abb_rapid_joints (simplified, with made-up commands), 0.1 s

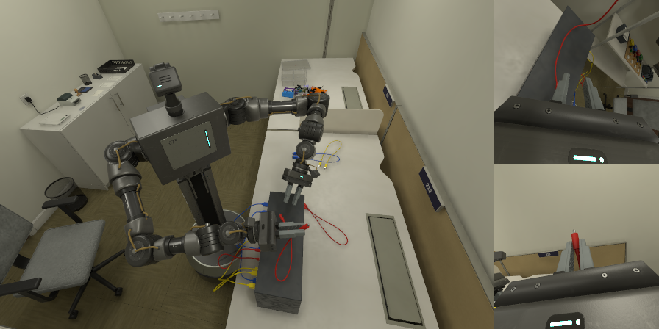R joints 66 11 -67 86 0 -13 -121, 685 128 500, 57 80 16, 81 -59 4, 11. L joints 84 65 -80 123 -49 2 -52, 512 237 356, 36 -63 -69, -46 -77 45, 27. Torso joints 808. Base. Camera 925 -137 1127, -63 31 -71, 52 85 -9
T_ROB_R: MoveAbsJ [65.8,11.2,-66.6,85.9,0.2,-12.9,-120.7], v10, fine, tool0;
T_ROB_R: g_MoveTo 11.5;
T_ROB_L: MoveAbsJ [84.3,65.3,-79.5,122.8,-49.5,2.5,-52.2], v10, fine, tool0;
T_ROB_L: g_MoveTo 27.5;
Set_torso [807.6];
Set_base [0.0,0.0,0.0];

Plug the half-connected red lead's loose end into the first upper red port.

T_ROB_R: MoveAbsJ [65.7,11.3,-66.6,86.0,0.2,-12.9,-120.7], v10, fine, tool0;
T_ROB_R: g_MoveTo 0.5;
T_ROB_L: MoveAbsJ [94.6,54.2,-83.9,125.2,-68.9,0.2,-34.7], v500, fine, tool0;
Set_torso [808.4];
